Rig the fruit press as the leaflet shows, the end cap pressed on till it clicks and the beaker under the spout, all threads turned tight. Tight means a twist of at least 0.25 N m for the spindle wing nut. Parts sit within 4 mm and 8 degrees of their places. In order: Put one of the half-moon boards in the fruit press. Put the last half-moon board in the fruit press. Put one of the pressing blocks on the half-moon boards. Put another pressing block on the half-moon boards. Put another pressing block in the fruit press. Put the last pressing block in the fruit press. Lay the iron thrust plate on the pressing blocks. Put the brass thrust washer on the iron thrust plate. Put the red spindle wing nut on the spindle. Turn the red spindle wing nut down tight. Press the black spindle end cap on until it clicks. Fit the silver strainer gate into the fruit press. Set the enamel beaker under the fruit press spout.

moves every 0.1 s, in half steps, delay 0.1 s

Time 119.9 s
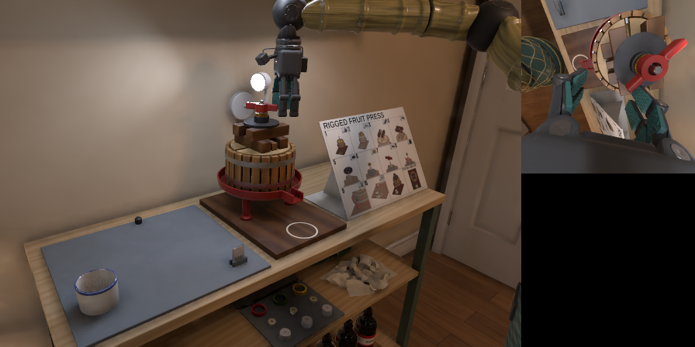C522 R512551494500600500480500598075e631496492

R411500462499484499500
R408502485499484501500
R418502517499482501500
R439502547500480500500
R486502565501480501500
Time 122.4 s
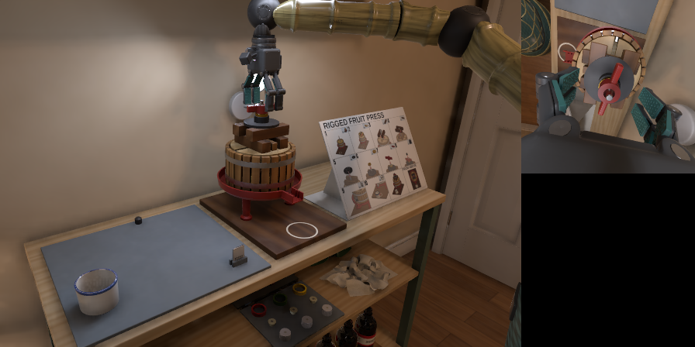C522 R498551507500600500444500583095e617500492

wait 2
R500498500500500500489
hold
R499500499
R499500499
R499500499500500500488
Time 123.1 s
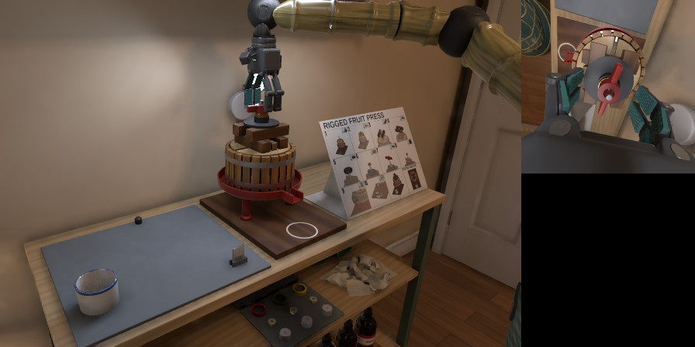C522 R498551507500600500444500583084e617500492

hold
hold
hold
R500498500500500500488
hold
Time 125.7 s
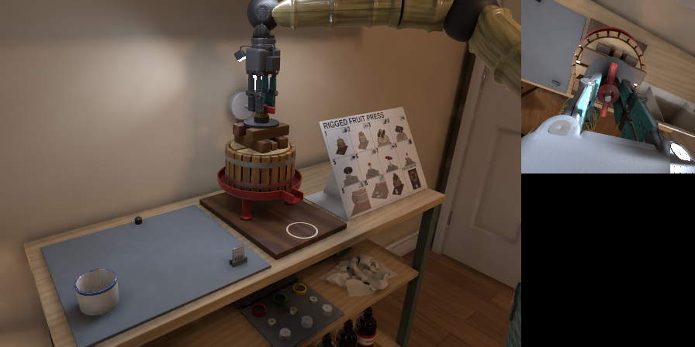C522 R498551508500600499577500564032e616491487

R500498500500530500500
R500500500500532500500
R500500500503532500500
R500500500503532500500
R500500500500532500500
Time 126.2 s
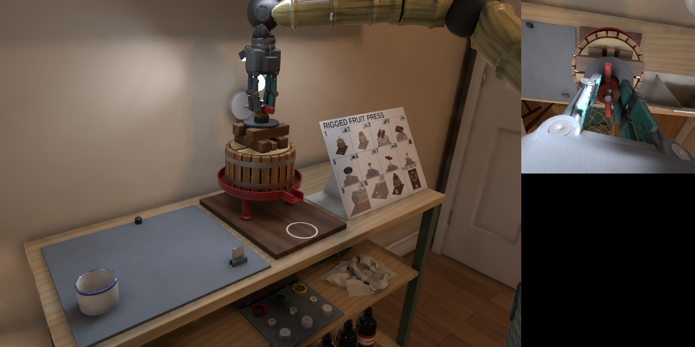C522 R498551507500600500591500541032e616488485

R500500500500532500500
R499500501500530500500
R500500500500526500500
hold
hold
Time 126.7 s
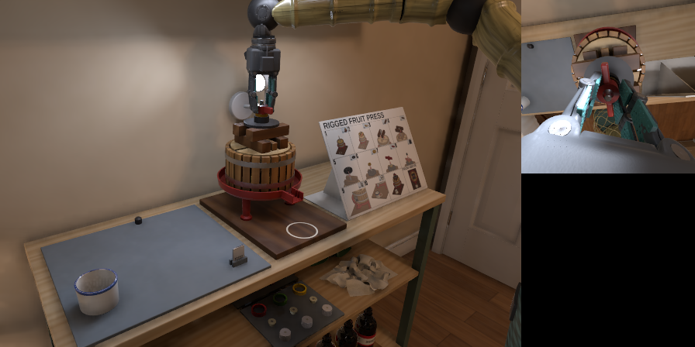C522 R498551507500600500597500524032e616487484

R500500500501508499531
hold
hold
hold
hold
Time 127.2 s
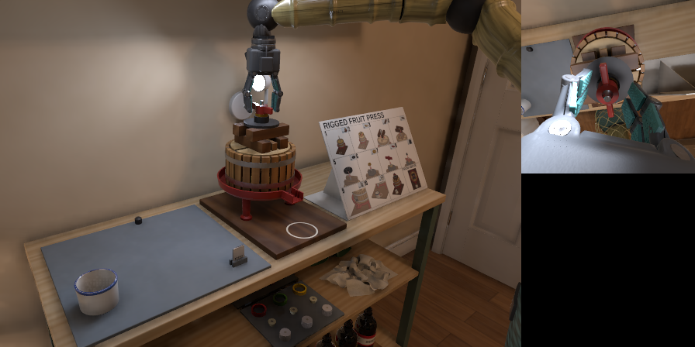C522 R498551508500600500598500521063e616487484

hold
R503486483
R506472463
R507464436501500501500
R507470414503496506500
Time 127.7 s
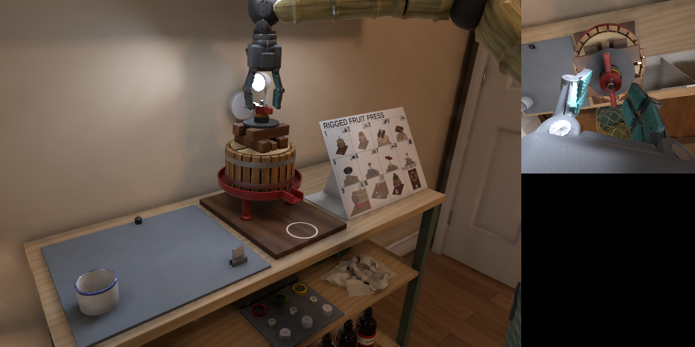C522 R499546500500600501598500520063e618483482

R500486401507490510500
R491506398513486513500e521480490
R470526405516484516500
R452542418516482518503
R435552438517482517500
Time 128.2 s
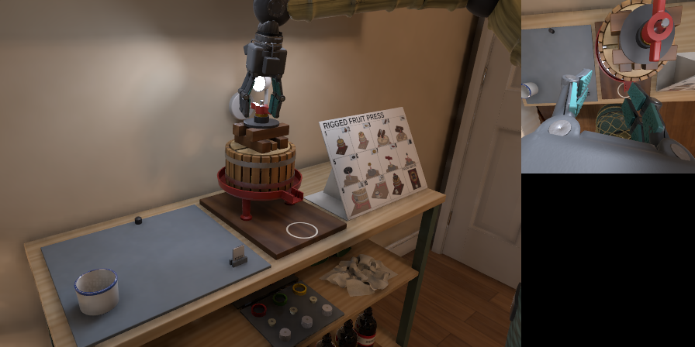C522 R493550475486598512594509533065e620477479

R421558458518482518500
R412558475518482518500
R408558488520482517500
R407556498521482515500
R404556503523482517500
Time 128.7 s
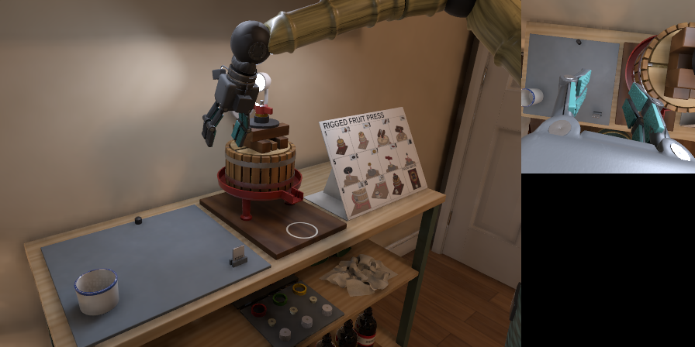C522 R470566468469591526585514551066e601479474

R405554507523484517503
R407554512524484515500
R407558517526484514500
R407558520527484515500
R410558520527486515500
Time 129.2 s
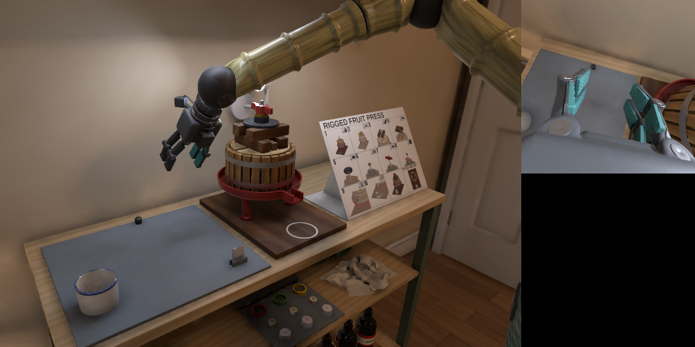C522 R444581471453579539574512566069e580487467

R411560519527486515500
R415566520528486514500
R422570521527488513500
R434574519523490511500
R446576514518492510500
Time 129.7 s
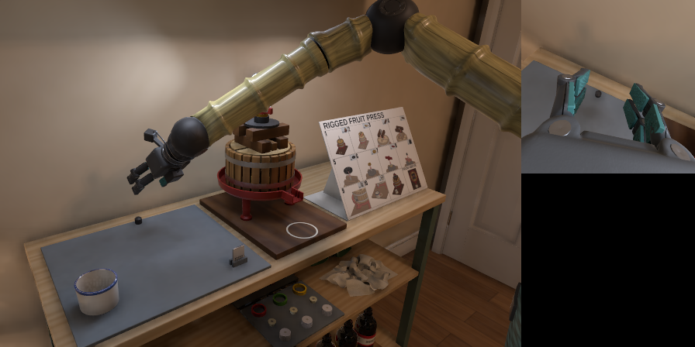C522 R423599476440563549565503576069e560502461

R466564511511496506500
R484546507506498503500
R496522504
hold
hold
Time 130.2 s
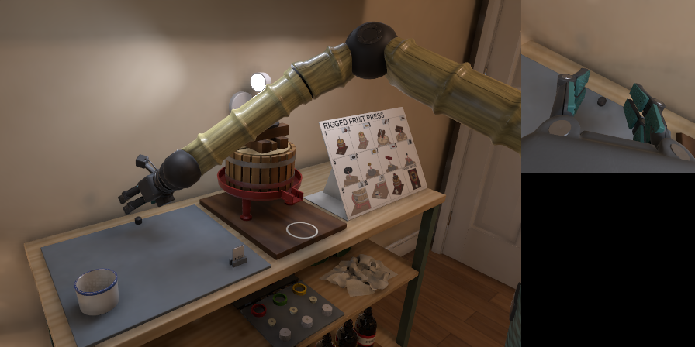C522 R418610477437559551563500578069e554511460

R500500500
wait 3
R496512501500500500478
R493526504500500500466
R490538507
R489538509
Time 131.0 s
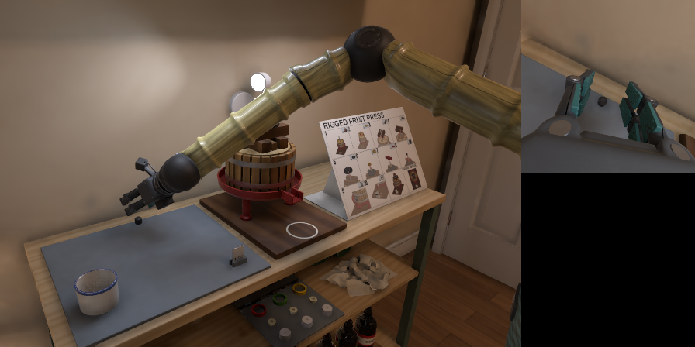C522 R417614478437559551563500578037e552515461

R492536506
R494528506
R497516503
hold
hold
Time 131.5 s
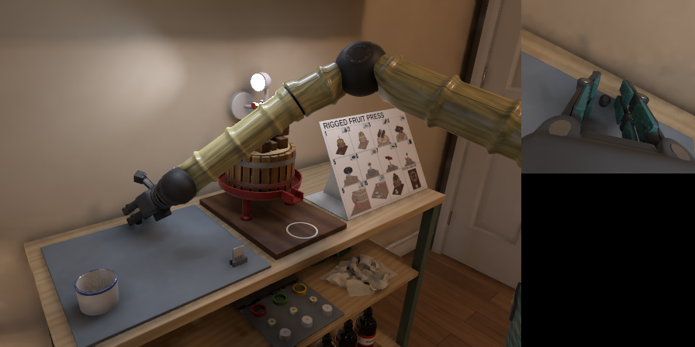C522 R415621480437559551563500578035e550520461

R500498500500500500474
hold
R500500500
hold
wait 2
R500480500
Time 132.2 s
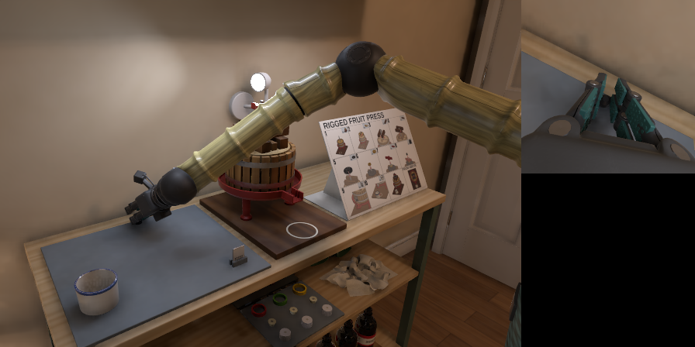C522 R415621480437559551563500578018e550520461

R503458500
R510434501
R520418503
R533410507e541428504
R544410510500502500500
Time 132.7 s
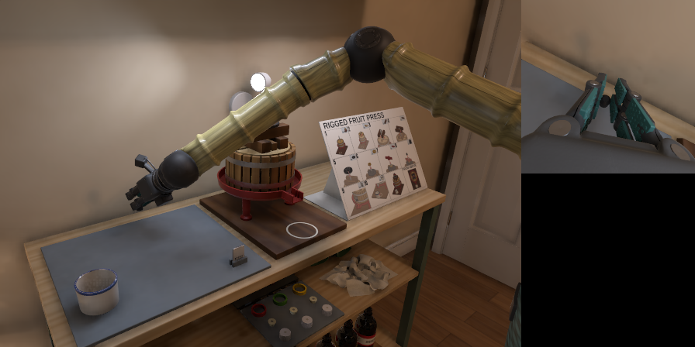C522 R418606480437559551563500578018e558507462

R552412513
R557418514
R564422515
R567424515499502499500
R568426517
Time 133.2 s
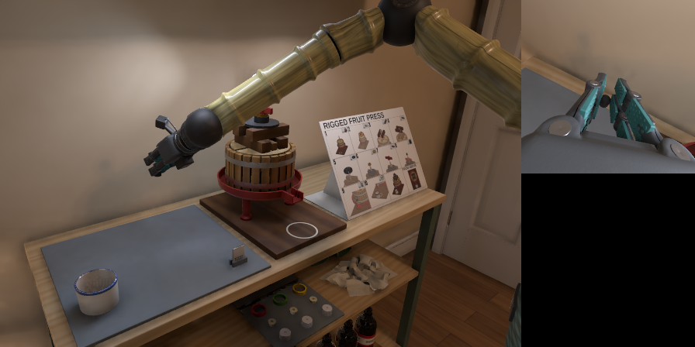C522 R434583484437558552564500577018e576489466

R571428517
R574432517501502499500e579444505
R576432520e581446504
R578434518499502499500
R578436518
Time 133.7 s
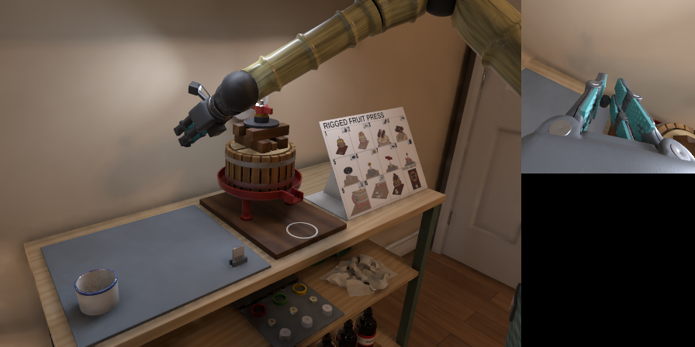C522 R454563489438558553565500576018e599475469

R579438520
R581438518500502500500
R581442518
R584444521500502497500
R586446521
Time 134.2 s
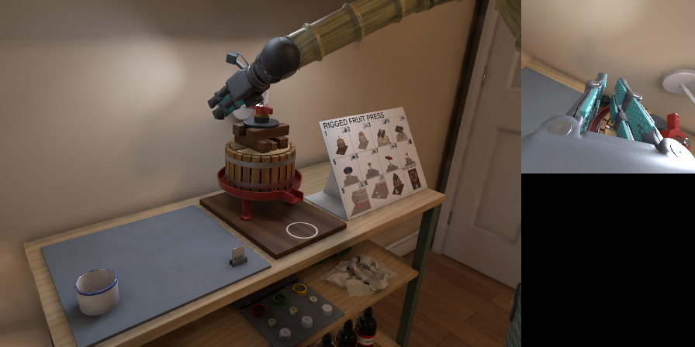C522 R476547494438558553565501576018e625466470

R586448521499502499500
R585454519
R578464518
R559484514
R540500511
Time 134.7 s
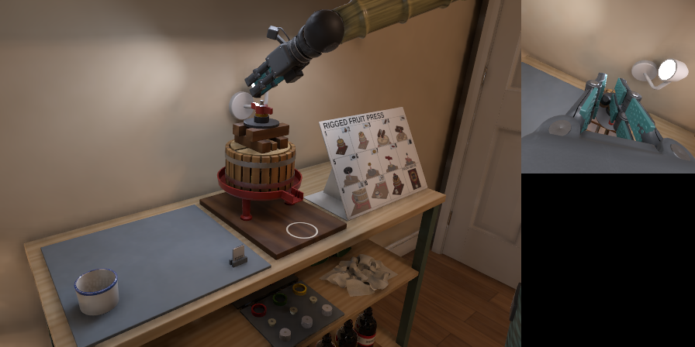C522 R498535499439559553566501575018e650465471

R518504507
hold
hold
hold
hold
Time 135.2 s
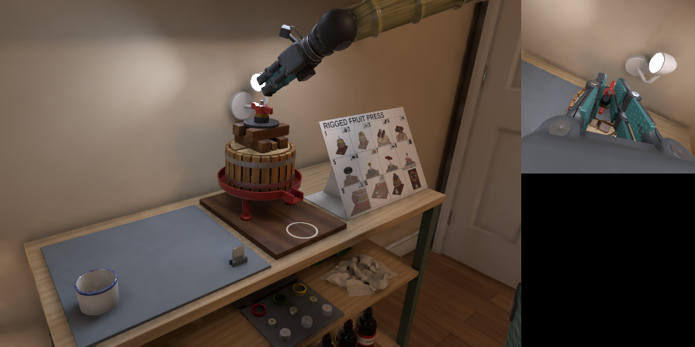C522 R502535500439559553566500575018e652466472

hold
hold
R494504509
R489506520
R483510526501502501500
R483510526
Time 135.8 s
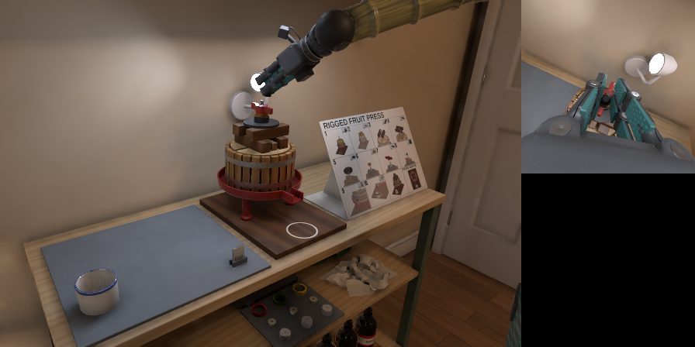C522 R500536503439559553566500575018e650467473

R487510521
R492510514
R496514507
R499516501
R499514499
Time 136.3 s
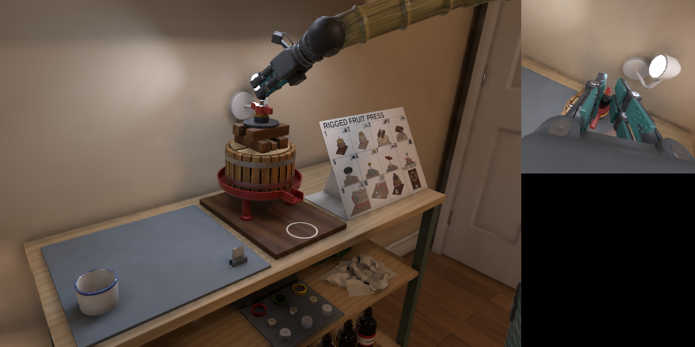C522 R498540507440559554567500574018e647469475

R499512499
R500512500
R501512499
hold
hold
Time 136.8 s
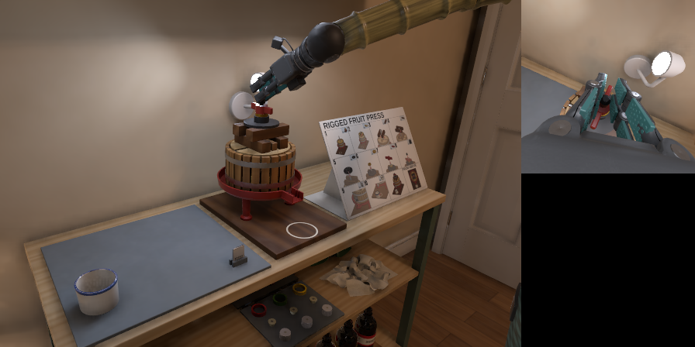C522 R498542508439558554567500574018e647470475

hold
R500508497
R500504497
R500498497
R500496497
R500494497
hold
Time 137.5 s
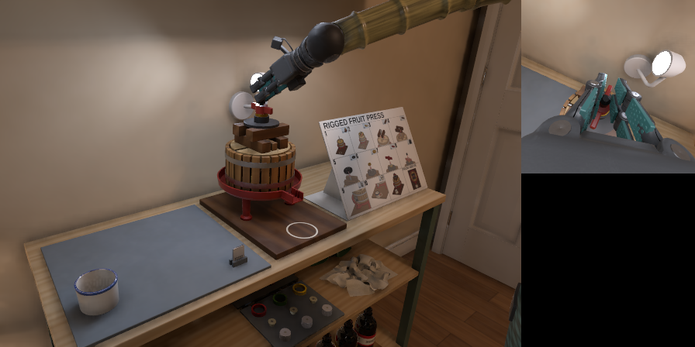C522 R498542508439558554567500574018e647470475

hold
R500494497500500500531
hold
hold
hold
hold
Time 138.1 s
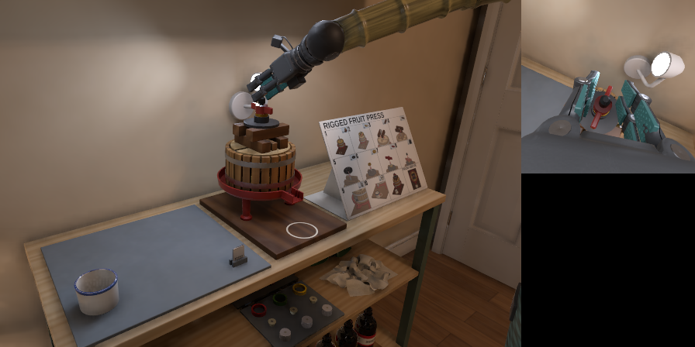C522 R498541507439558554567500574049e647469475

hold
hold
hold
R510488487
R521478473
R528476446
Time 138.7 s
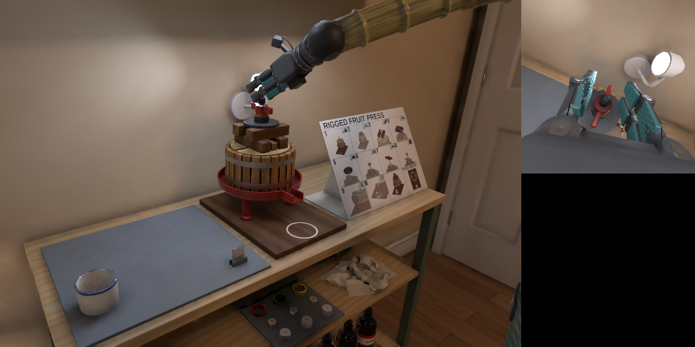C522 R499540506440559554567500574049e649468474

R525488424499500499506
R514510412499504499500
R503534407497506497509
R493550408496506496500e448474476
R488560415496506496507
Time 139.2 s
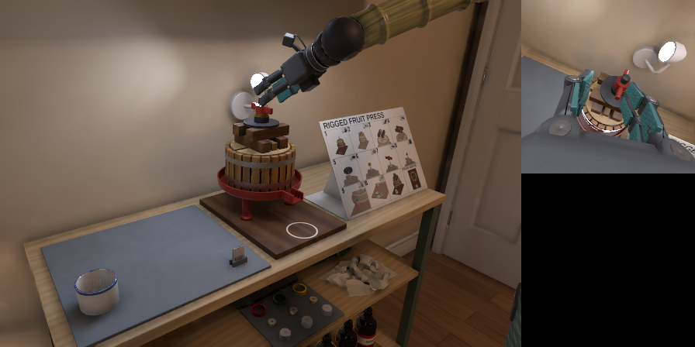C522 R503542484442560555569501572061e646462468

R484566419497506497500
R481570422497506497507
R479572425497506497500
R479572428496506496506
R479576431496506496500
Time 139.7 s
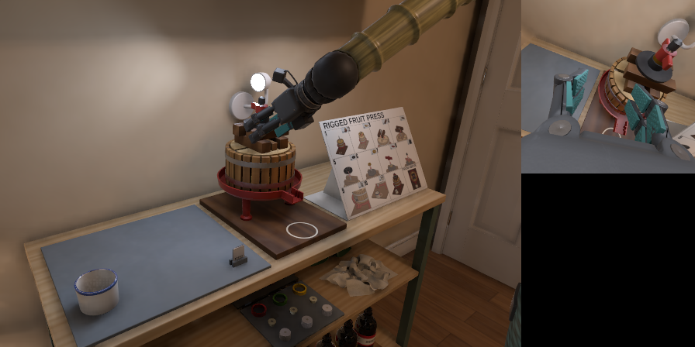C522 R499561463447563557573501568077e623460464

R477576435497506497500
R476578436497504497500
R476580436497504497500
R477580441497506497500
R476580442497506497500
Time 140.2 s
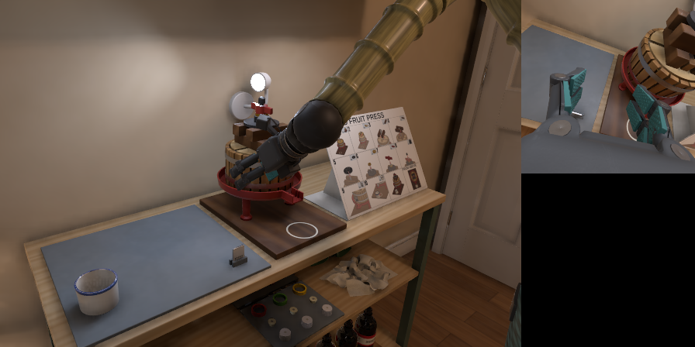C522 R493583445452566558577500563079e595467459

R477580449497506497500
R480576455e416540479
R486560469497502500500e439534485
R493540482
R499522493
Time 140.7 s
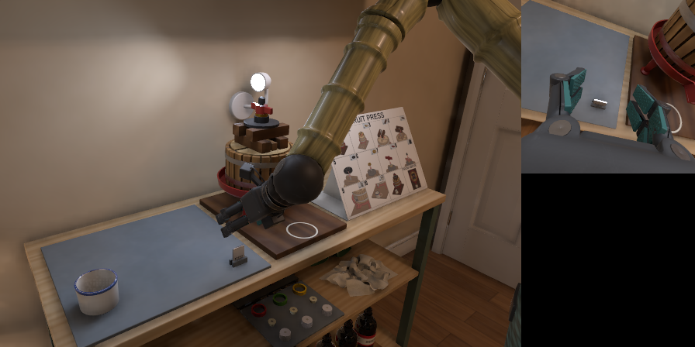C522 R488602434456568559580500560079e575476455

hold
hold
hold
hold
R499514504500500500479
R496528507500500500468
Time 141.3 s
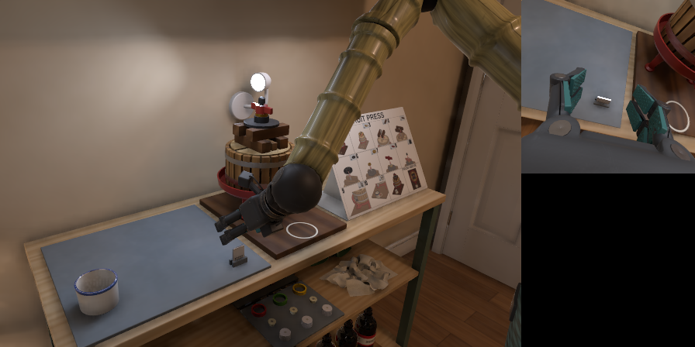C522 R487604433456568558580500560079e574478455

R496538510
R496540510
R496536507
R494530506
R497516503
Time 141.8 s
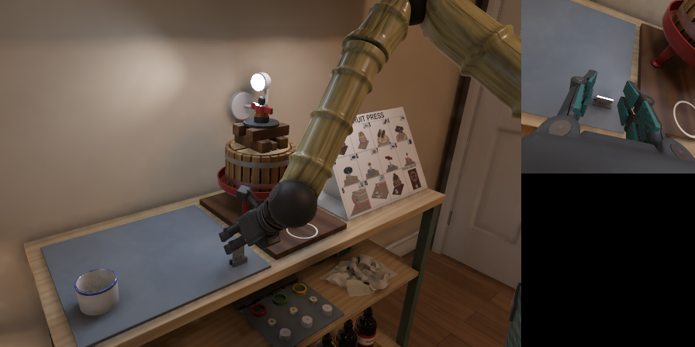C522 R486614436456568558580500560047e569485457

R500506500500502500500
R500498500
hold
hold
R500500500500500500473
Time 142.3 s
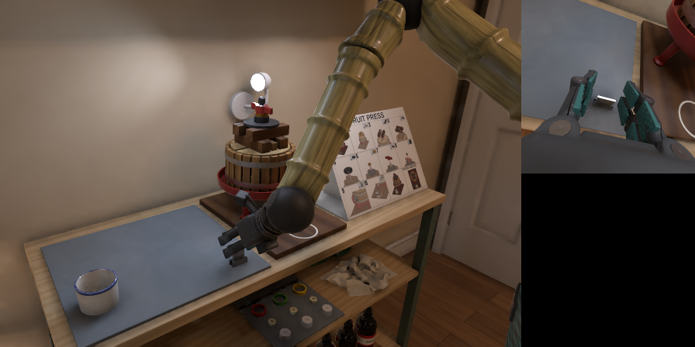C522 R486615436456568559580500559047e568486457

hold
hold
hold
hold
hold
R500480500
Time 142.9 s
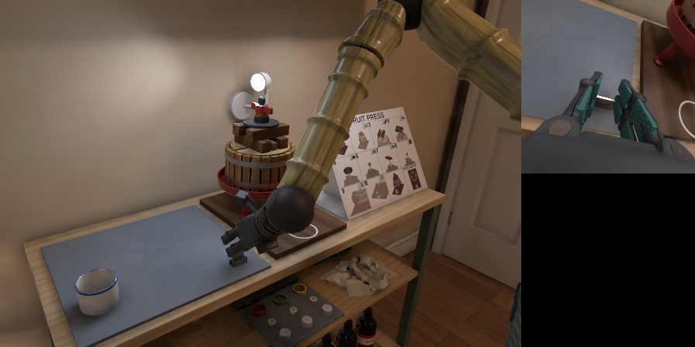C522 R486615436456568559580500559030e568486457

R501456501
R507430507
R514414514e562440494
R526410528500498500500
R537414542
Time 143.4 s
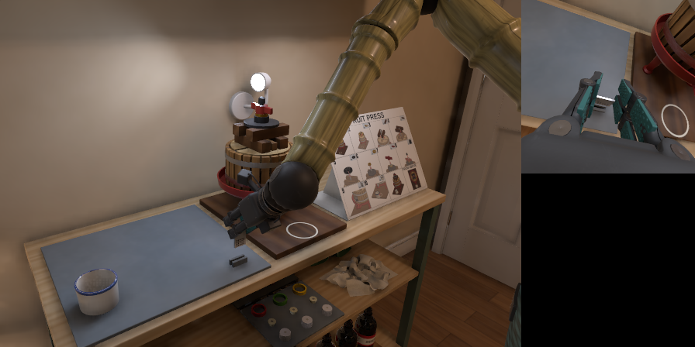C522 R488599438456568558580500560030e583473457

R548428556
R554438565
R560452570
R562462576501500499500
R565476579501498499500
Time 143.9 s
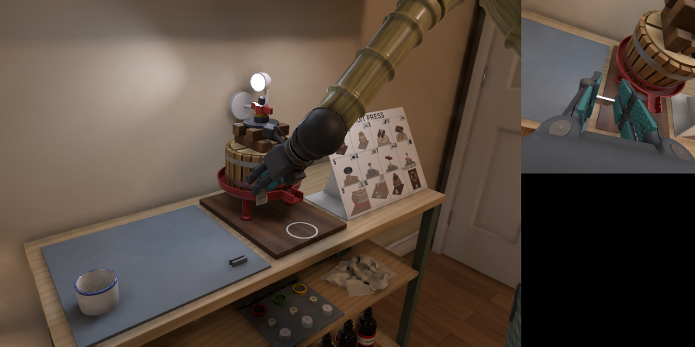C522 R502582455455568558579501561030e613466466

R567486578e603506532
R564500575500500500500e595514532
R557512568e578522532
R540522548
R523526525
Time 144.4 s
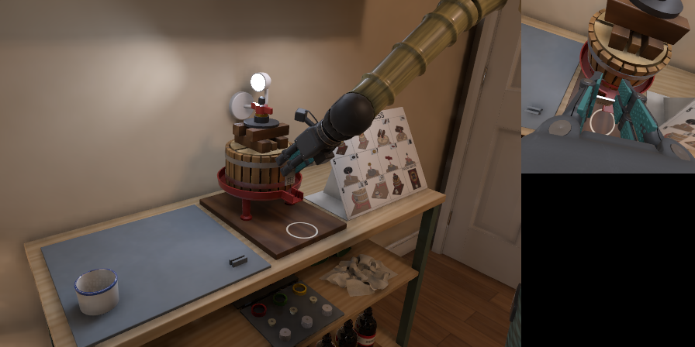C522 R519581476454568557579501562030e637470476

R510518510
hold
hold
hold
hold
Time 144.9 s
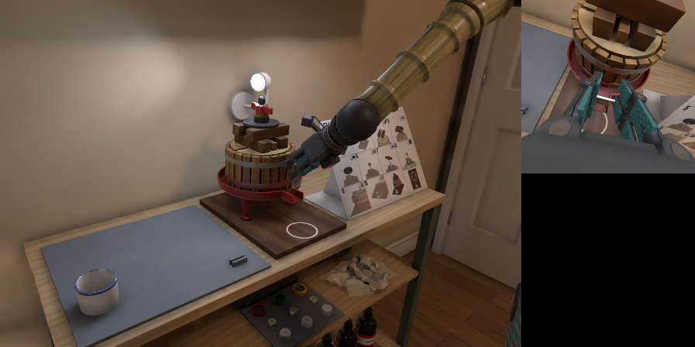C522 R521584478455568558579500561030e637472477

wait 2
R494508506
R490518510499498499500
R492524509
R496524504
R499522501
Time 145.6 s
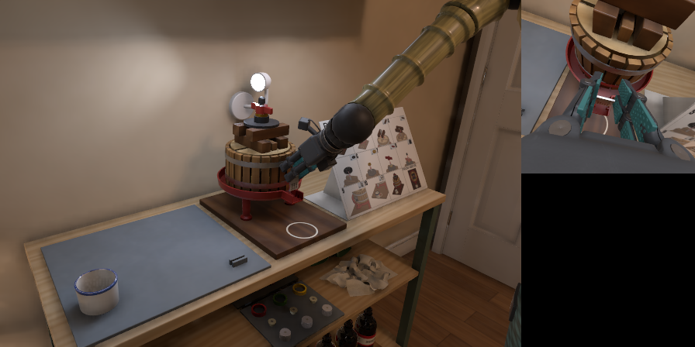C522 R520588479455569557578500562030e635474478

R499520499
R501520499
R500518500
R500510500
hold
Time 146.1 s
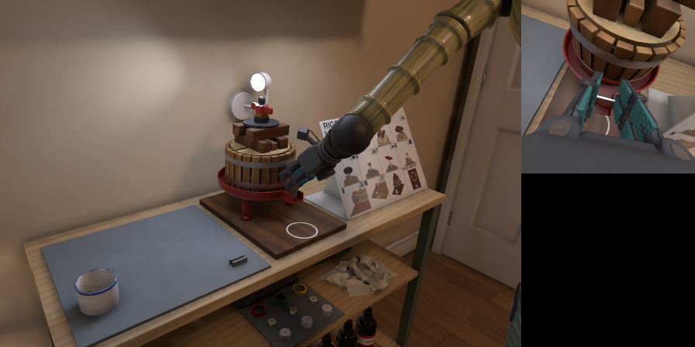C522 R520594480455569557578500562030e632478481

hold
R499502499500500500531
hold
hold
R500500500
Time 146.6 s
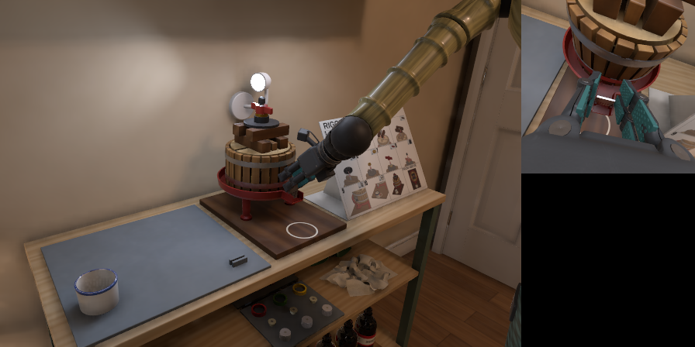C522 R520594479455569557578500562055e632478481

hold
hold
hold
hold
R506486486
R507470467
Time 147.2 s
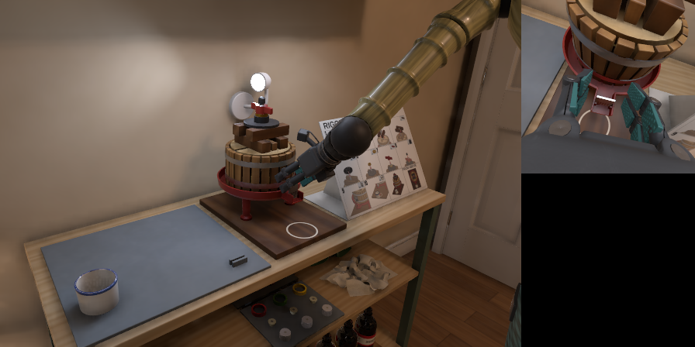C522 R520593479455569557578500562061e633477481

R494458443
R476458425500500500507
R452468418500502500500
R436478420500502500511e406466449
R428488422501502501500
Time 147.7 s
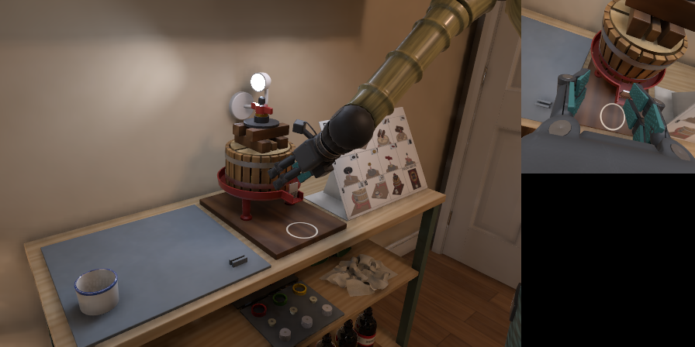C522 R513584462455568557579501561071e625470473

R422492425501502501509
R418498430
R416502431501500501509
R416504434501502501500
R415506435501502501509
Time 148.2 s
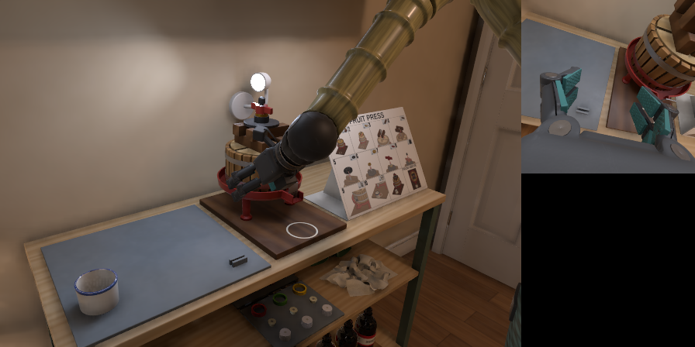C522 R489583440456567559581500559092e591466456

R411508437
R412512438501500501509
R412514441e415522444
R412514441501500501505
R412516441501502501500
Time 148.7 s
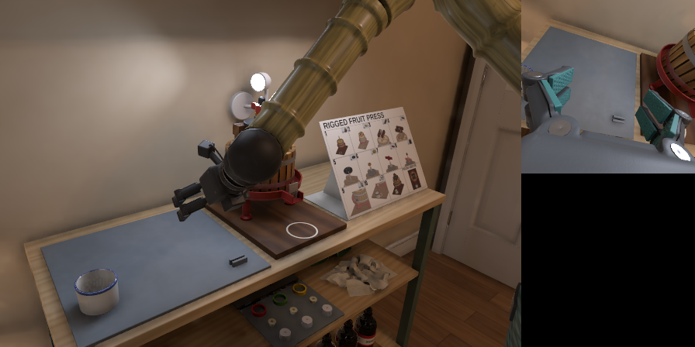C522 R465587423457566561581500558111e566472441

R411518442
R411520445501500501500
R412522447503500503500
R412522447
R414526448500500503500
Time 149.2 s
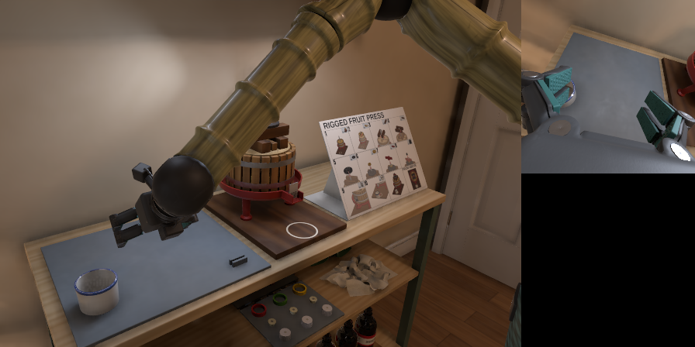C522 R440593408457565563582499557111e546485426

R416530454501502501500
R423532458
R443532469
R466526483
R486514494500498503500
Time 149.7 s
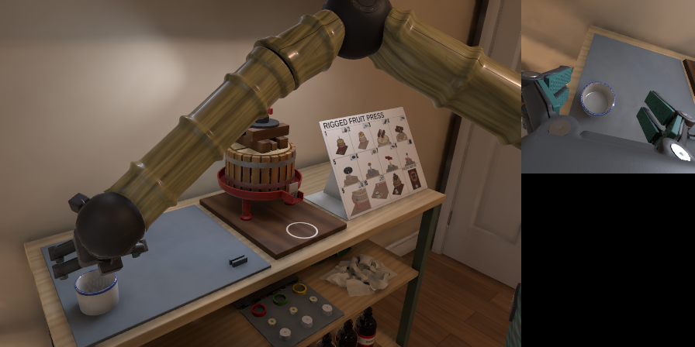C522 R422601397458565564583499555111e533499414

hold
hold
hold
hold
hold
hold
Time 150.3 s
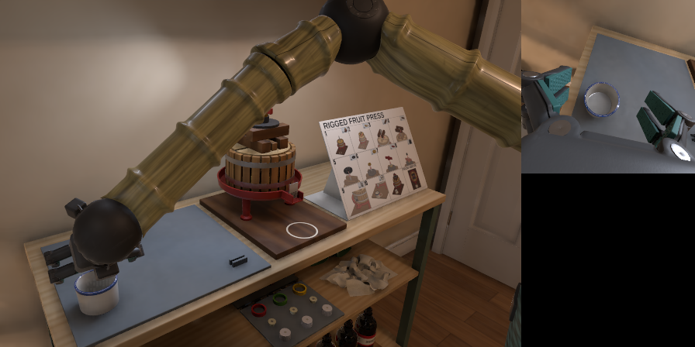C522 R422602397457565563583500556111e532499414

R496516504500500500490
R493532507500500500480e489530509
R492544509e486538511
R493546510e486538509
R494542509e487544518
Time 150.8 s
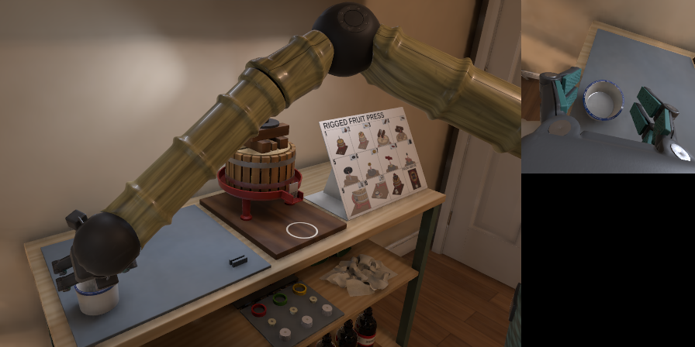C522 R420610399457565563583500556091e530506416

R494538509e492548528
R494534509e492542520
R496530507e493528507
R499514504e496512501
Re499504501
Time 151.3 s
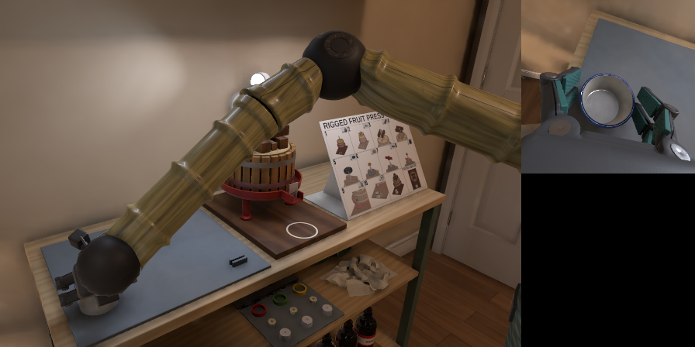C522 R419619401457565563583500556091e528515420

hold
R500500500
R499500499500500500473
hold
hold
